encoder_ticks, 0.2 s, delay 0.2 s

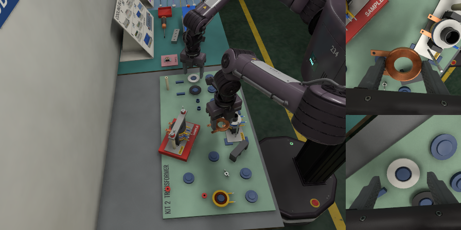R joints 109 46 -126 90 -68 13 72, 522 -296 835, 0 0 -100, -87 49 0, 73. L joints 118 23 -115 106 -70 21 -79, 451 72 921, 0 0 -100, -94 -35 0, 57. Torso joints 657. Base. Camera 587 587 1659, 4 -61 -79, -100 4 -9
3288,2572,617,3072,1275,2197,2866,73,3392,2306,742,3251,1247,2286,1152,57,657,0,0,2048

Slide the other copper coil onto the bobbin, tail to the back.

3286,2571,616,3071,1277,2196,2866,73,3385,2215,793,3315,1270,2273,1144,48,659,0,0,2048
